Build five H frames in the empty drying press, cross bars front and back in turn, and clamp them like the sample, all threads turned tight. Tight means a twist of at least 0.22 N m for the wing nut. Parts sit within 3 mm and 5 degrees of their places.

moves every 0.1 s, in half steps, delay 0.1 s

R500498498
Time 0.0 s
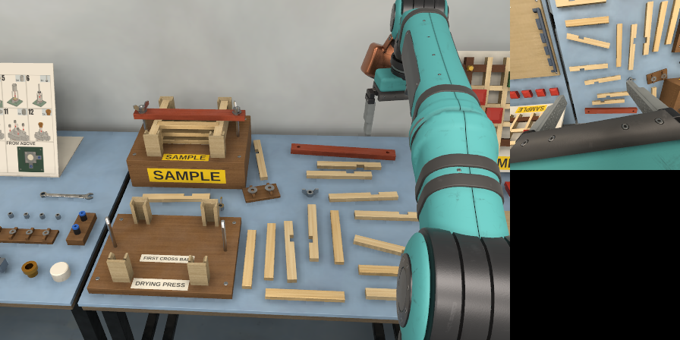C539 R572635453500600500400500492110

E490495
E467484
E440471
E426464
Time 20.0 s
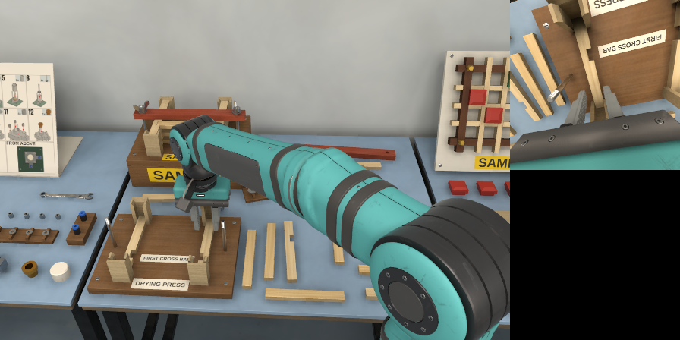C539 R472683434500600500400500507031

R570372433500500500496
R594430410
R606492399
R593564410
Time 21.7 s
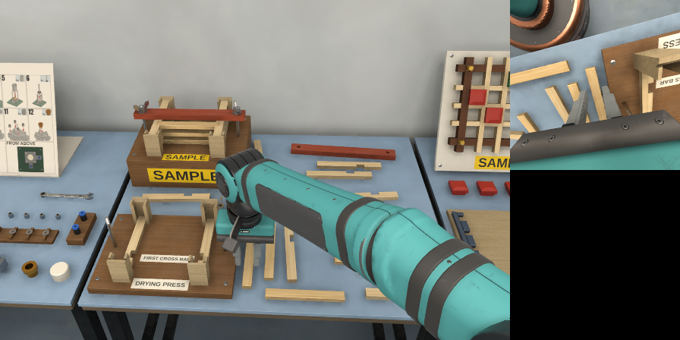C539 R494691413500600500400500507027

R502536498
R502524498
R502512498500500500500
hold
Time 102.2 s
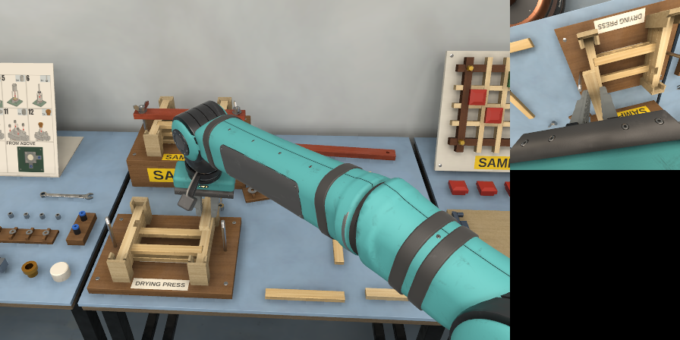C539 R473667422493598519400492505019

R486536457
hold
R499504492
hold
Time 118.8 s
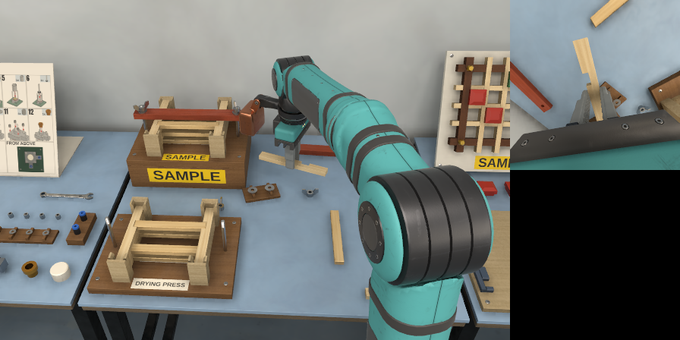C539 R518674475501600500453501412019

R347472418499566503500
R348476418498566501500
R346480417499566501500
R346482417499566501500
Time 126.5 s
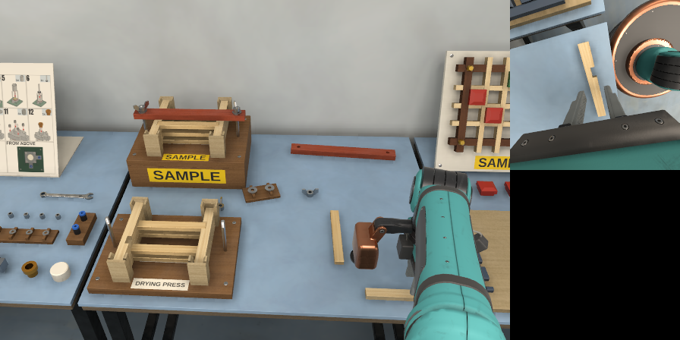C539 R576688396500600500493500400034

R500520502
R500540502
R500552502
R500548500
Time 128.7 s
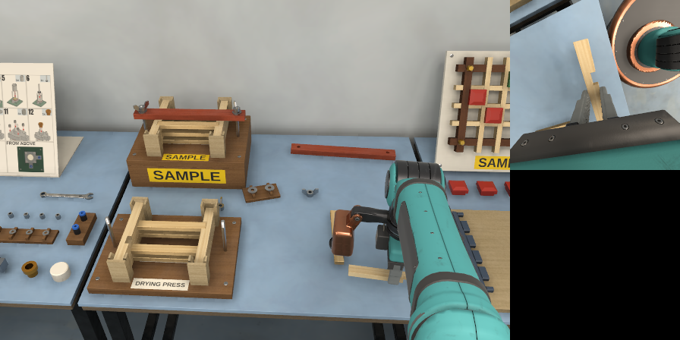C539 R564684400501600500477500403019

R352446538501568502500
R346448541501574502500
R340452543501580502500
R333454545501584502500
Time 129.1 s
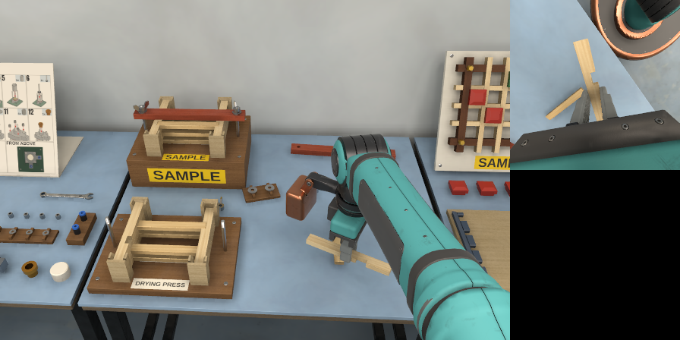C539 R541676406501600500445501417019

R328456546501586502500
R327458545500584503500
R323462545500582503500
R323464545501578503500
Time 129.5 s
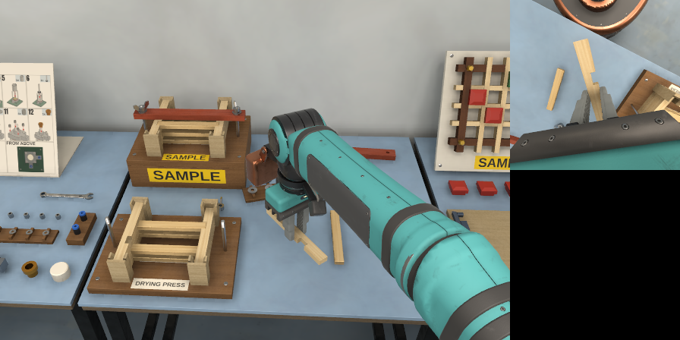C539 R515668414501600500414501450019

R325468544501574503500
R328480543501566503500
R340500541500554502500
R369528535500540502500
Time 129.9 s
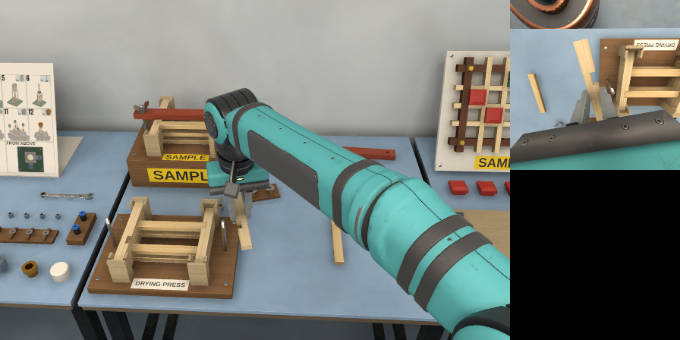C539 R488663421501600500401501488019

R415560522500524502500
R458570510
R486554501
hold
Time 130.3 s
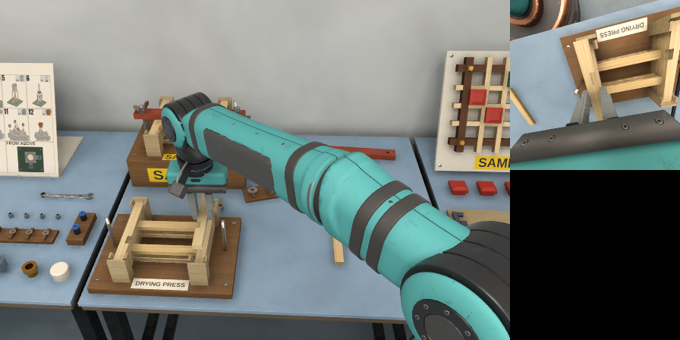C539 R471670426500600500400500506019

hold
R502500500
hold
hold
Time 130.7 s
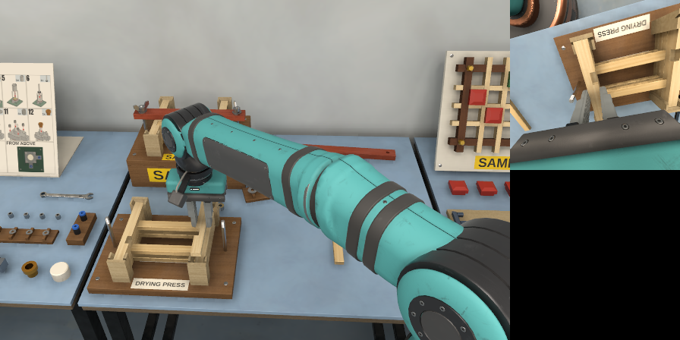C539 R471674426500600500400500506019

hold
hold
R504496498
hold
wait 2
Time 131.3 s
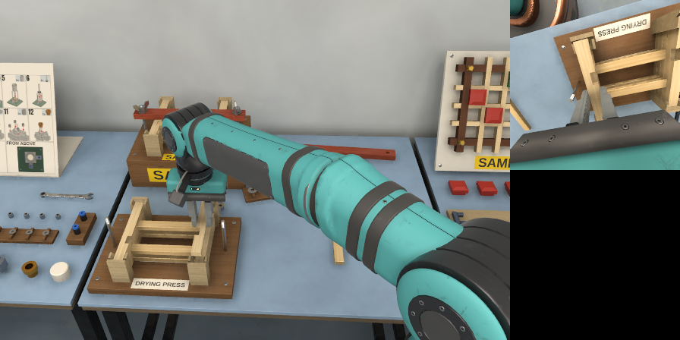C539 R471674426500600500400500506019

hold
R502510500
R502522500
R502532500
R502536500
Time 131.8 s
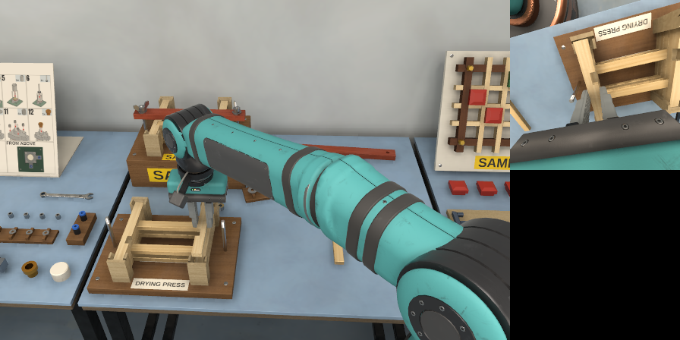C539 R471675426500600500400500506019

R502534498
R502526498
R502516498
hold
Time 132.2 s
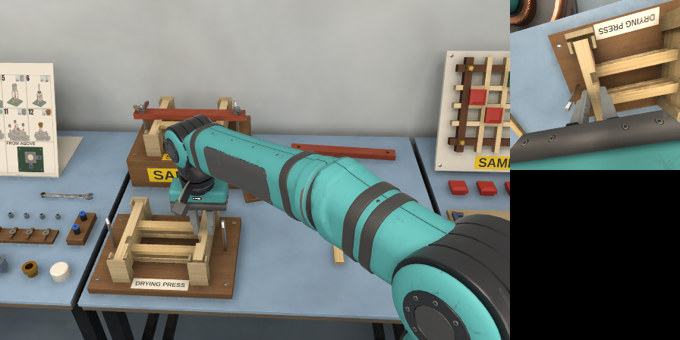C539 R471681426500600500400500506019

hold
hold
R502500498500500498512
hold
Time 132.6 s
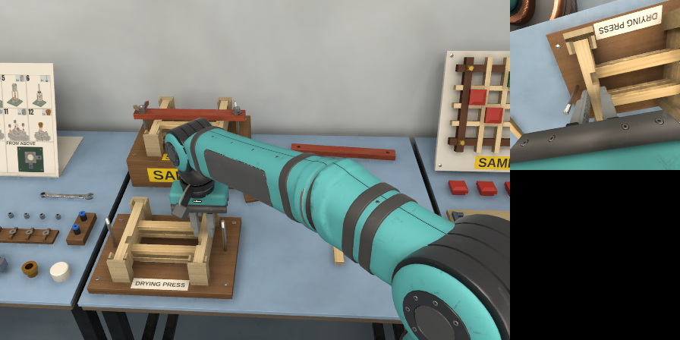C539 R471682426500600500400500506019

hold
hold
R502492500
R502466500
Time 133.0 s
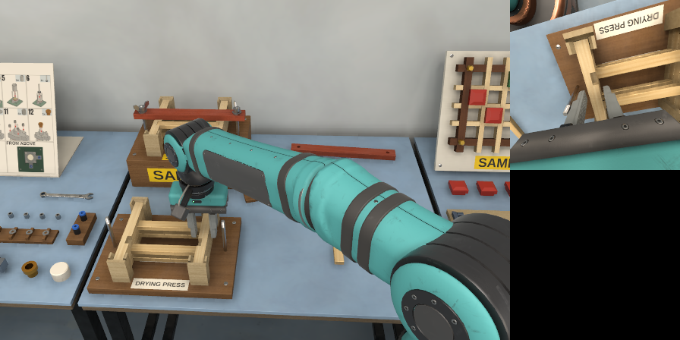C539 R471682426501600500400501506031

R508436500
R528404500
R556390505500500502500
R597410510
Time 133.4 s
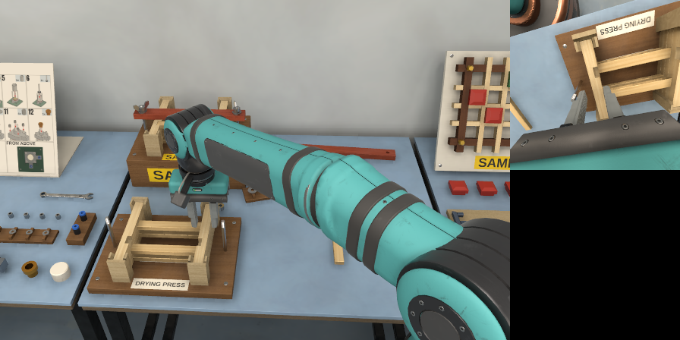C539 R473673426501600500400501506031

R631446516500500500503
R653486519
R662518520
R661540518
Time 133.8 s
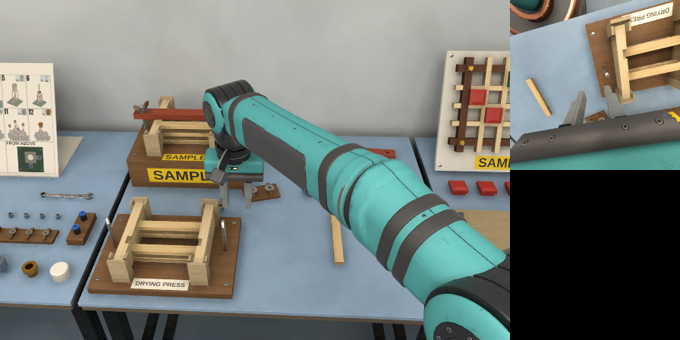C539 R493664429500600500400500506034

R659554518
R657564517
R653570517
R647574517
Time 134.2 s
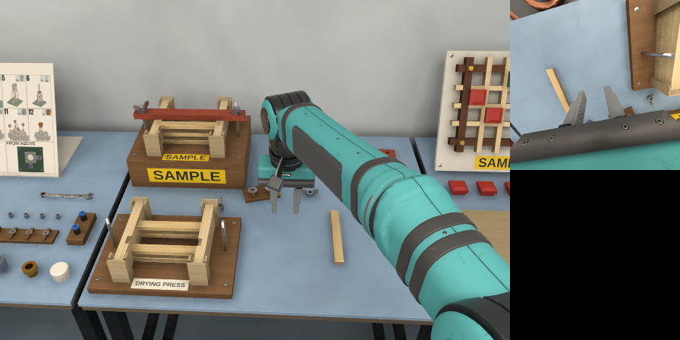C539 R518673432500600500400500506034

R639574518
R623570515
R601560512
R566540506
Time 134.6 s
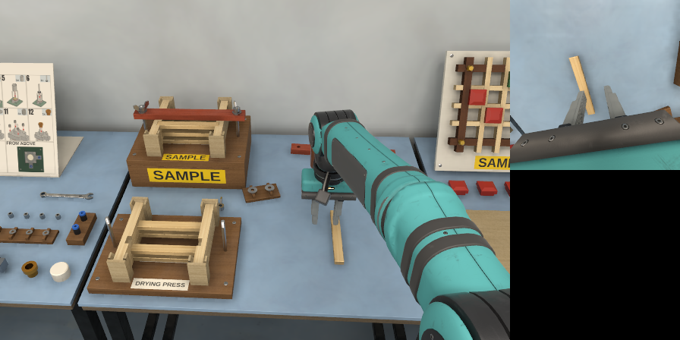C539 R539684435500600500400500506034

hold
hold
R504500500500500500500
hold
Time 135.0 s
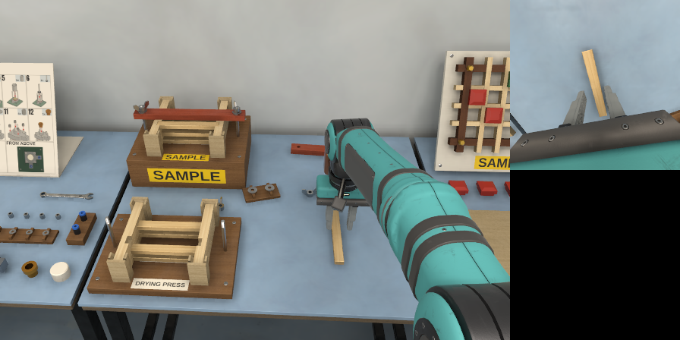C539 R545688436500600500400500506034

hold
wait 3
R498498498
hold
hold
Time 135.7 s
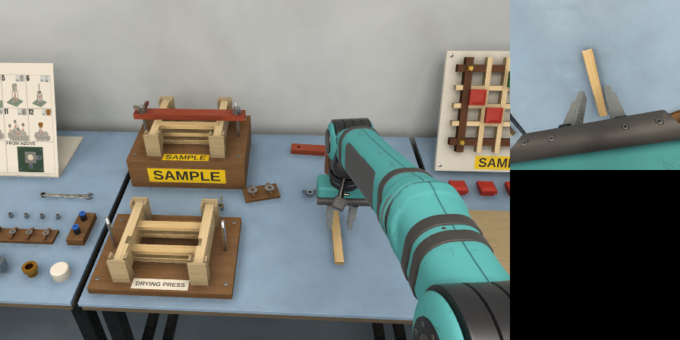C539 R545688436500600500400500506034

hold
R498518498
R498538498
R498550498
R500548498
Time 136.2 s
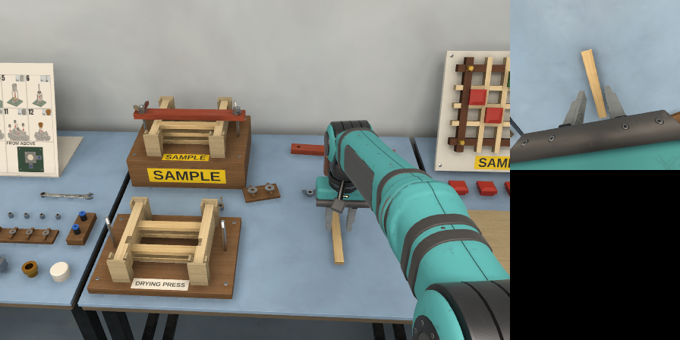C539 R545690436500600500400500506034

R500536498
R500526498
hold
hold
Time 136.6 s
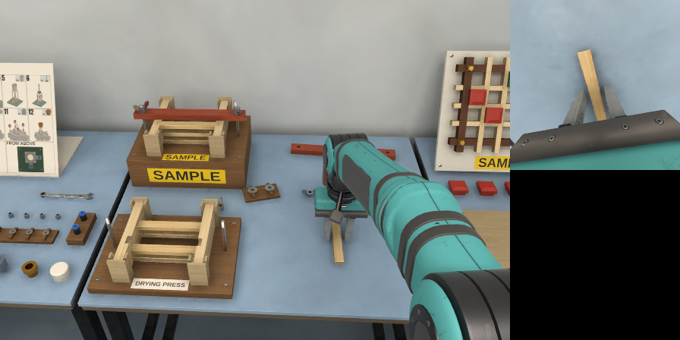C539 R545697436500600500400500506034

hold
hold
R500498500500500500477
hold
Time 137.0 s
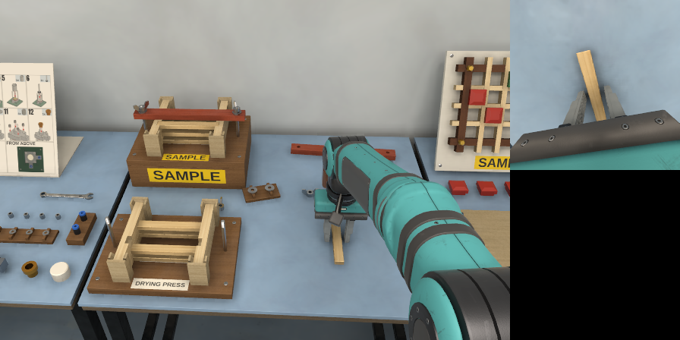C539 R545698436500600500400500506034

hold
hold
R500492498
R496466496500496500500
R488434495502490500500
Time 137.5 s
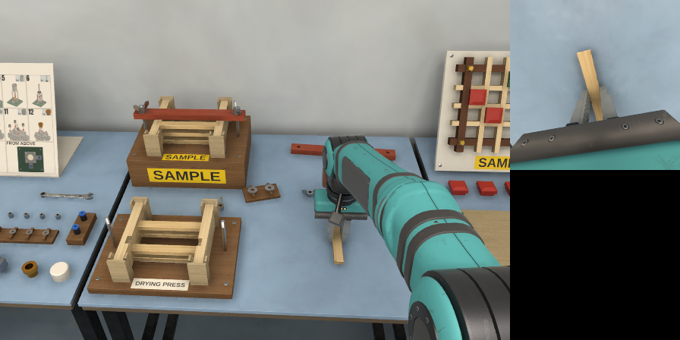C539 R545698436500600500400500506019

R459404490502476500500
R425388485500462500500
R390390479500446500500
R365400474498434500500
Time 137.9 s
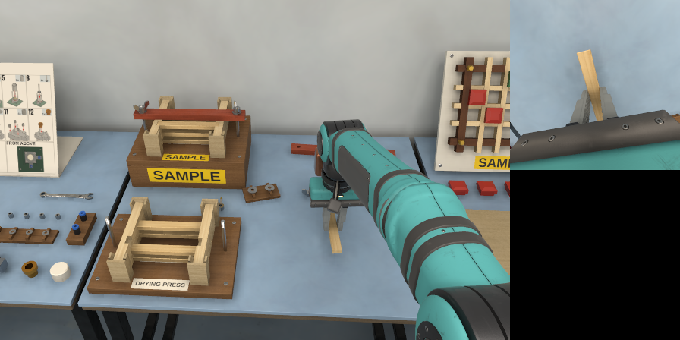C539 R540686435500600500400500496019

R348414470500426502500
R339426468500420502500
R334438467499414502500
R330448468499410502500
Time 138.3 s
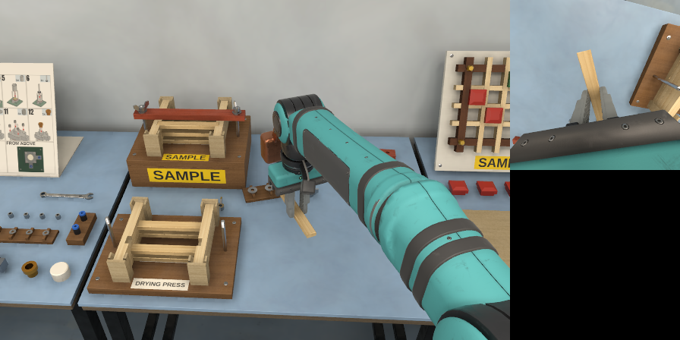C539 R518671431501600500409501459019

R327460466499410502500
R325470467499410502500
R323482467499414501500
R325494467498418501500
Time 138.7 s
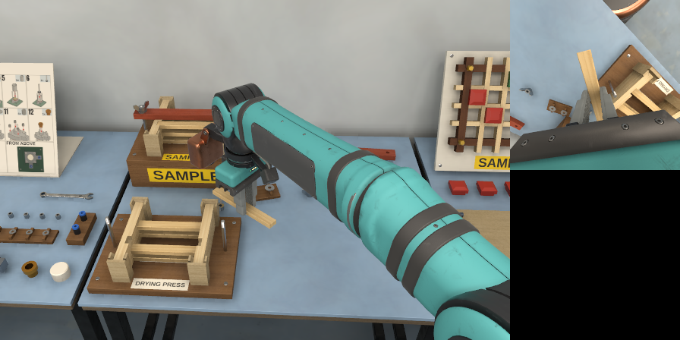C539 R491664426501600501438501421019

R329514467498426501500
R341532470498434501500
R373556475499448503500
R411568482499462502500
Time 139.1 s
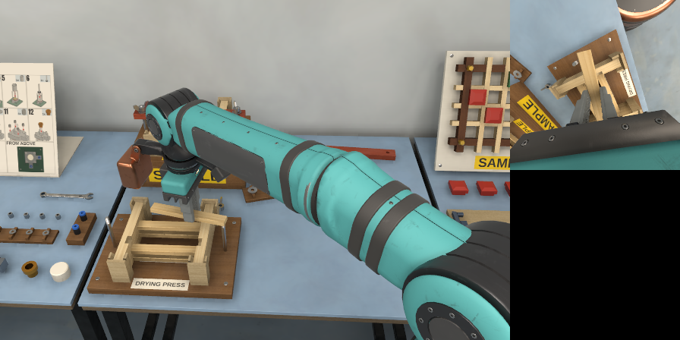C539 R464665422501600501476501403019

R452556490498478502500
hold
R496510496500496502500
hold
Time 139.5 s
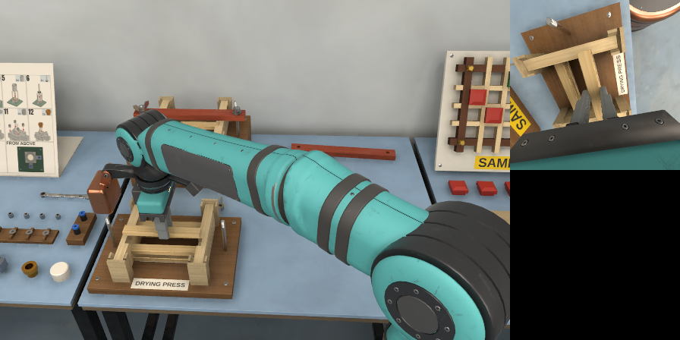C539 R452674420501600500493500400019

R502500498
hold
R502508500
R502520500
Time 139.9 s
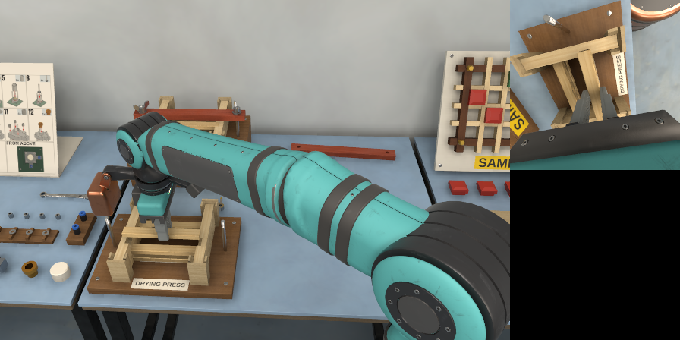C539 R452675419500600500493500400019

R502530500500498500500
R502530498
R502526498
R502522498
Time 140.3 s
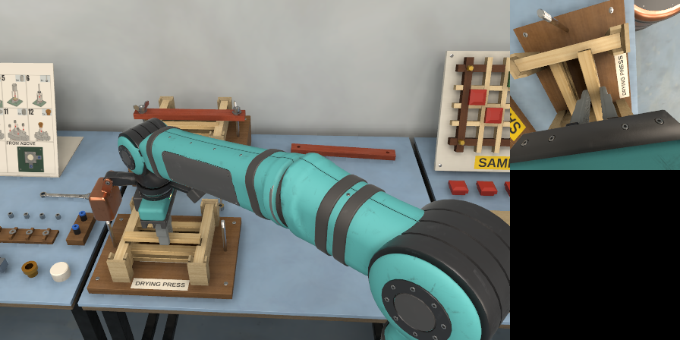C539 R452679420500600500494500400019

R502518498
hold
hold
hold
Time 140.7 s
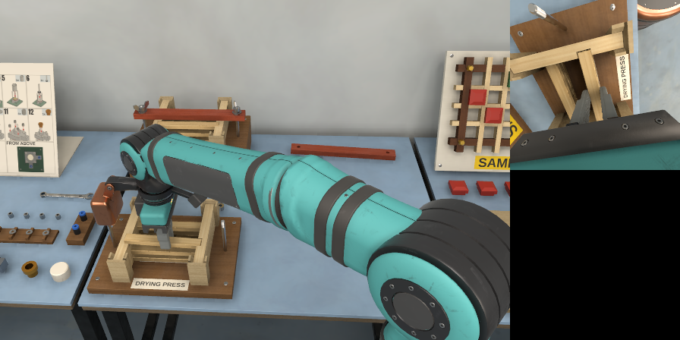C539 R452681420500600500494500400019

R502492498
R502478498
R502462498
R502452498
R502462498
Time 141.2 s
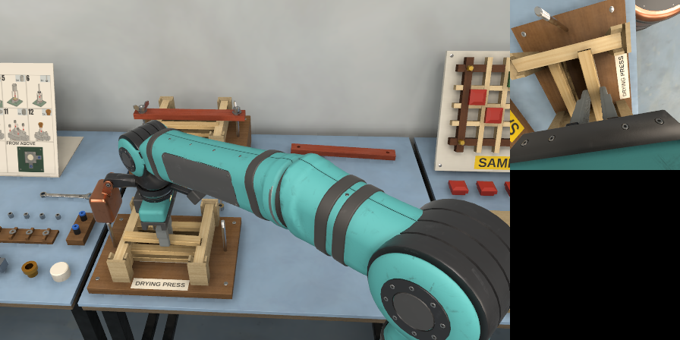C539 R452678420500600500494500400019

hold
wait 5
R504496498
hold
hold
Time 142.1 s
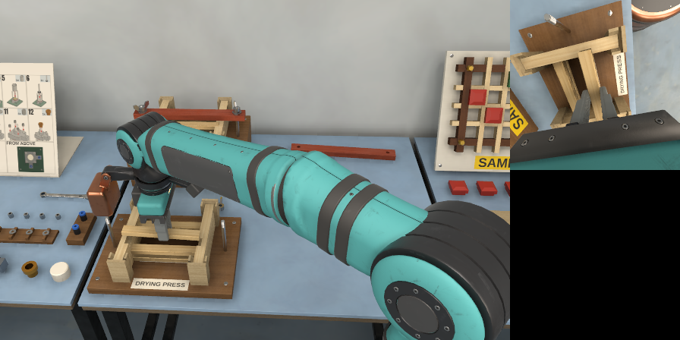C539 R452675420500600500494500400019

R504512500
R504528500
R502534500
R502528500
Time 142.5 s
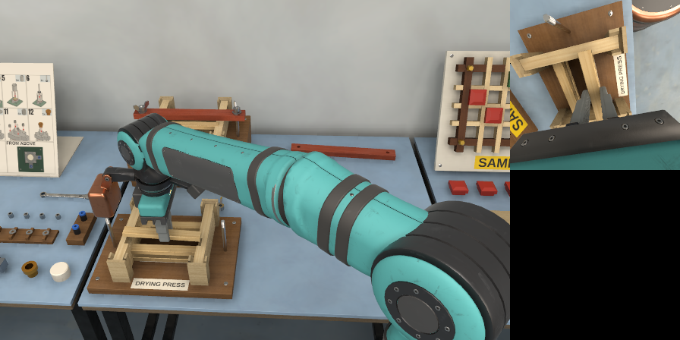C539 R453676420500600500494500400019

R502522498
R502520498
R502514498
hold
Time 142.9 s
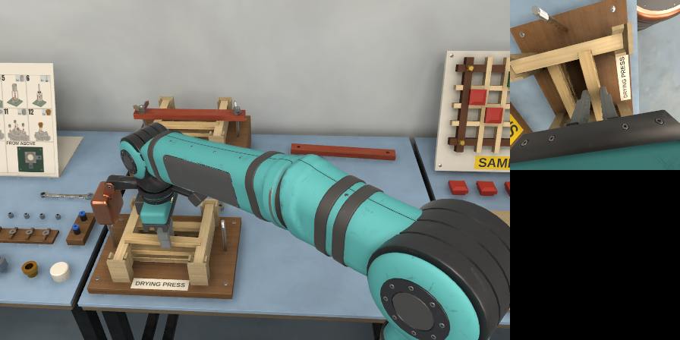C539 R453681420500600500494500400019

hold
hold
hold
R502500498500500502512
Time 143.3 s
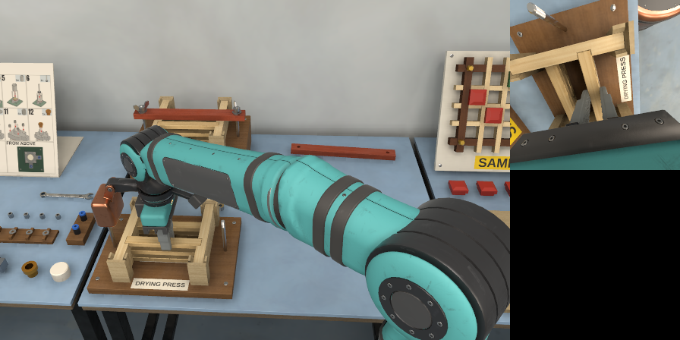C539 R453682420501600500494500400019

hold
hold
hold
R506480502
